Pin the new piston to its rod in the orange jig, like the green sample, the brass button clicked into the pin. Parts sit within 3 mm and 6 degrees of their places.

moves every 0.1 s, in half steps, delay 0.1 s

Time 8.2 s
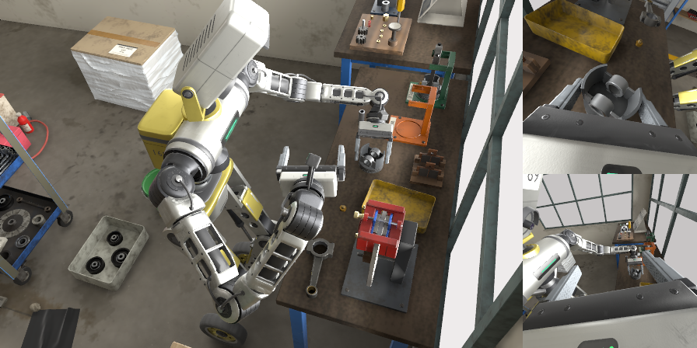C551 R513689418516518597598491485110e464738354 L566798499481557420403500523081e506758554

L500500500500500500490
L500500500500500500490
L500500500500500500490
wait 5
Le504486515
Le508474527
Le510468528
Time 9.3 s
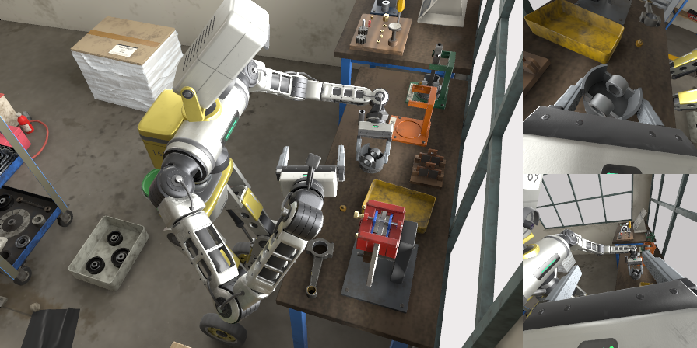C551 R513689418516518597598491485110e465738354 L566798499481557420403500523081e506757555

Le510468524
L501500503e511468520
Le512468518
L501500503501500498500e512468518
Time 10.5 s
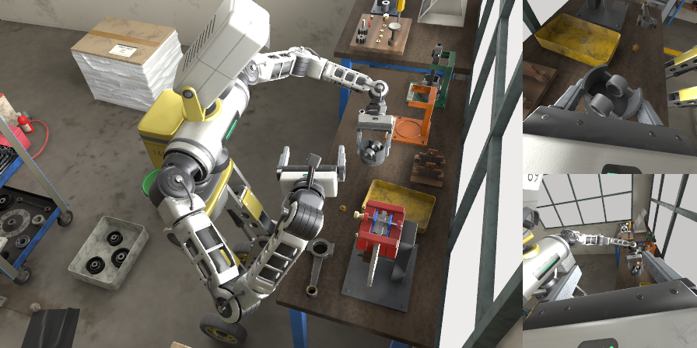C551 R513689418516518597598491485110e465738354 L566789501485560421404509525081e510739567

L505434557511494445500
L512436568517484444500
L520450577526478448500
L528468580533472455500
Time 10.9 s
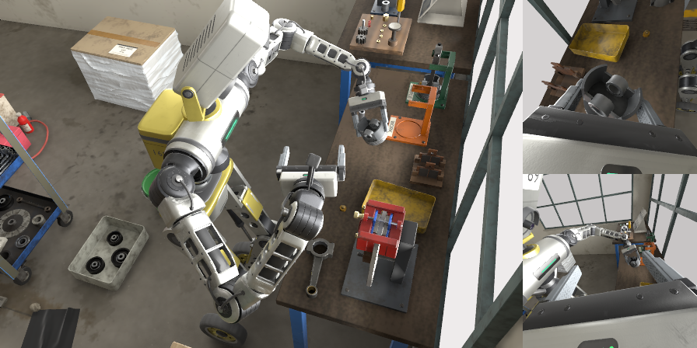C551 R513689418516518597599491485110e465738354 L568776514516568428413544521081e499721582

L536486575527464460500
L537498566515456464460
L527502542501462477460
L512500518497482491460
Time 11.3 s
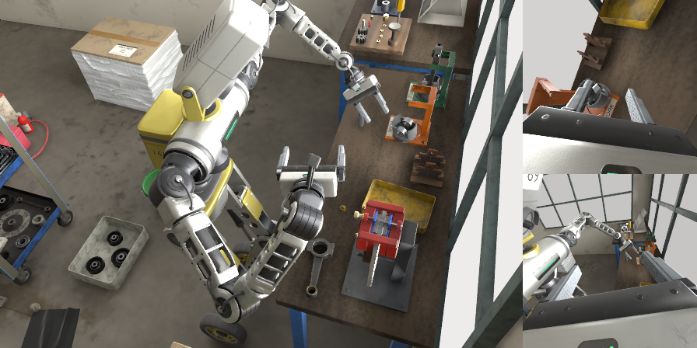C551 R513689418516518597598491485110e464738354 L575773528552568449423564508045e493698585

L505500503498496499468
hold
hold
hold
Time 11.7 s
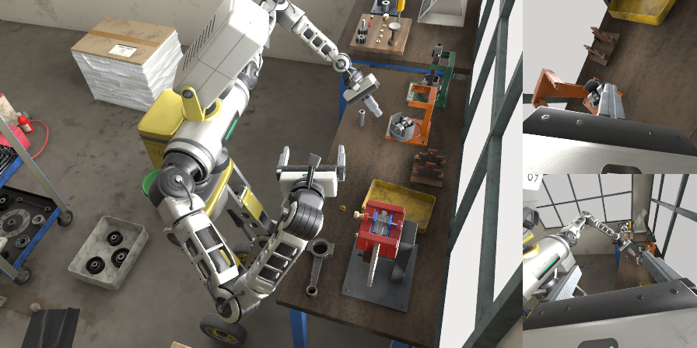C551 R513689418516518597598491485110e465738354 L576773529555567451424565503000e493696585

L504500498495494497500
L509500494490488493500
L514500490480476486500
L520500489472464481540
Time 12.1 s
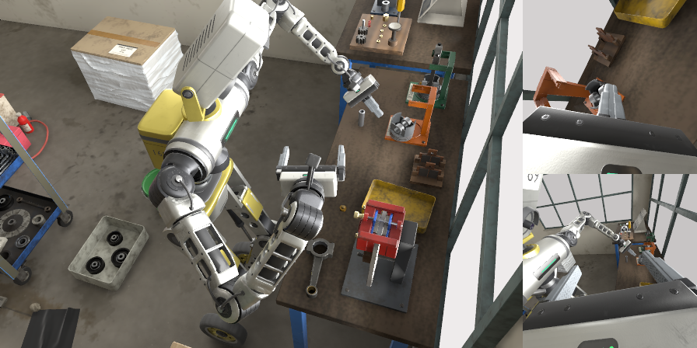C551 R513689418516518597598491485110e465738354 L578773528563560451428569491000e492698585

L521500490466456479540
L521500490462452481540
L520500492459450482540
L519500496460450485540
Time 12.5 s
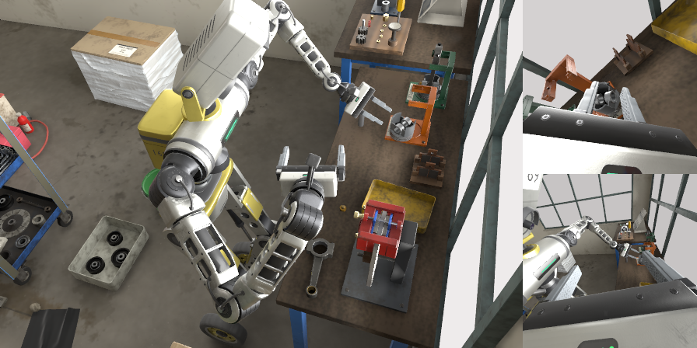C551 R513689418516518597598491485110e465738354 L582773526583540461445571455054e493705585

L517500497460448487540
L517500497461448490530
L516502498460448492500
L514504500461448493500
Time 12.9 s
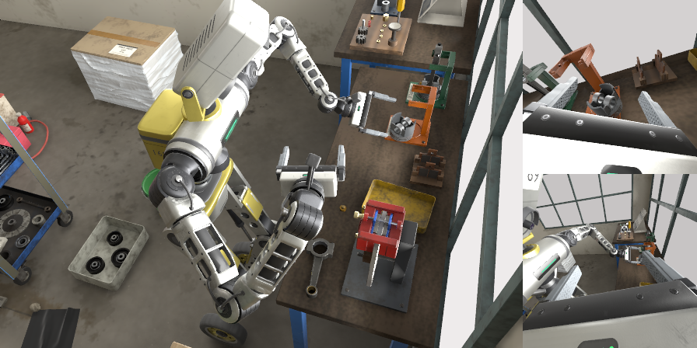C551 R513689418516518597598491485110e465738354 L585773525596524486475555420110e496720583

L512506501462446496500
L510506500461446500500
L509508501463446504500
L507508500464446507500
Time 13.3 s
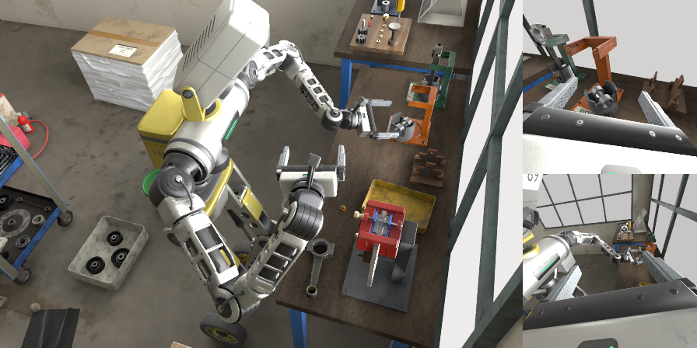C551 R513689418516518597598491485110e465738354 L588775525595524518511529405110e499738576

L506510499466444511500
L504512498467444514500
L502514497466448518500
L499514497468450519500
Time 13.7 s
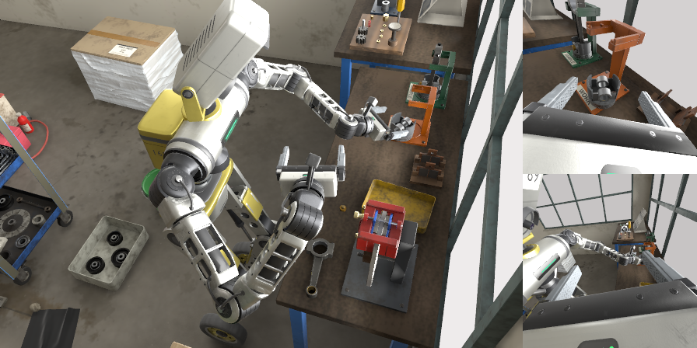C551 R513689418516518597598491485110e465738354 L589777525579540546547508412110e505753561

L499510497474458516500
L499508497482470512500
L500504500490484508500
hold
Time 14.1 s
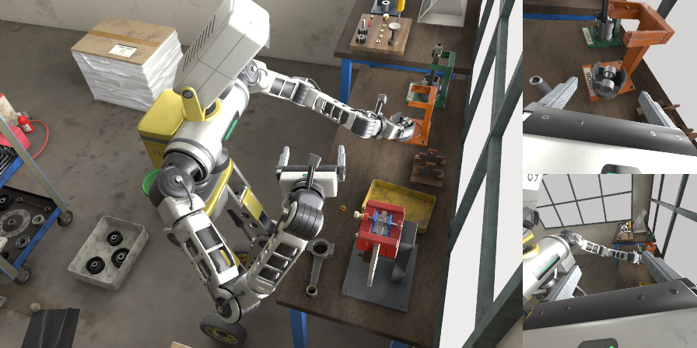C551 R513689418516518597598491485110e465738354 L589779524559557557569500428110e510758549

L500498500
hold
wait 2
L505506503
L509514508501502498500
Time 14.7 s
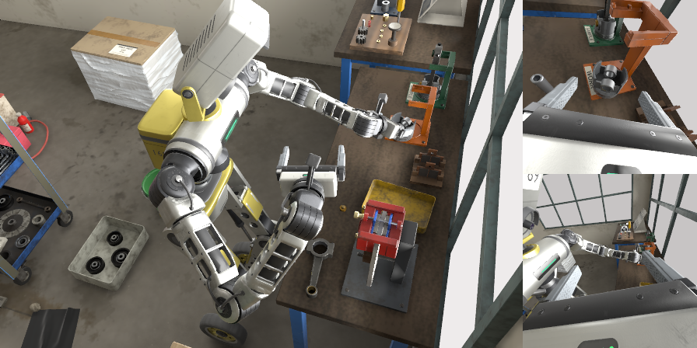C551 R513689418516518597598491485110e465738354 L589779524559558557570500428110e511758548

L518528517
L525538524500502500500
L530542530500502500500
L534540533
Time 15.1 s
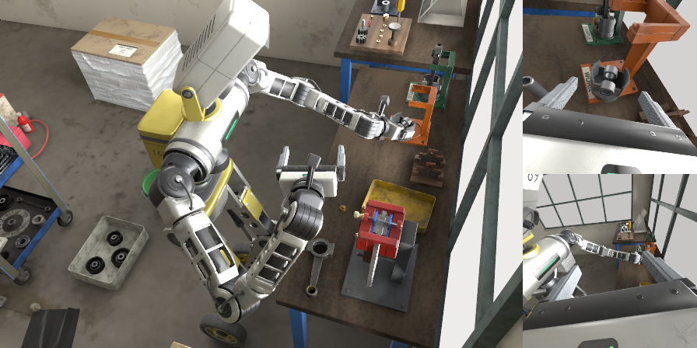C551 R513689418516518597598491485110e464738354 L592784528559557557569500428110e510758549

L532536531
L530530527
L523522523
L516514516
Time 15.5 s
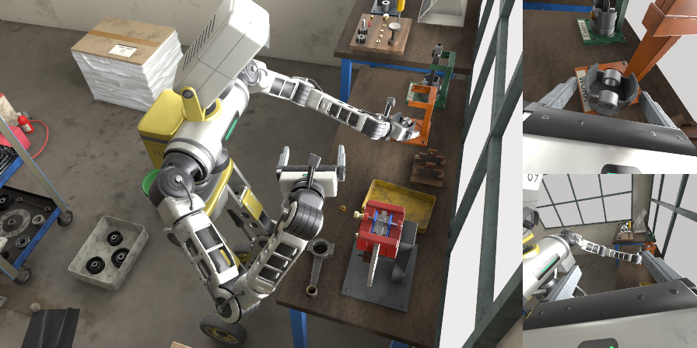C551 R513689418516518597598491485110e465738354 L599792534560557556569500427110e511758549

L508506506
hold
L500500500500502500500
L500500500500502500460
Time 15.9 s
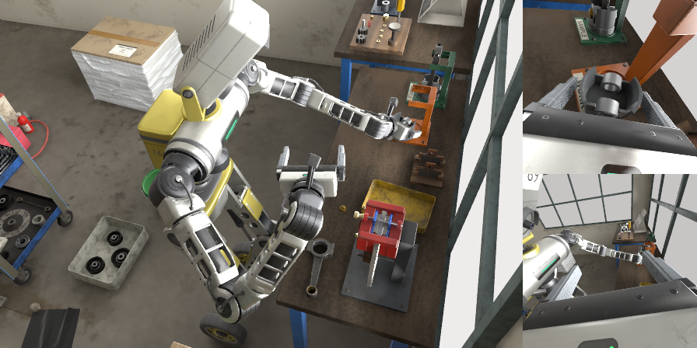C551 R513689418516518597598491485110e465738354 L601794536560557556568500427110e511757549

L500500500500500500460
L500500500500500500460
L500500500500500500490
L500500500500500500490
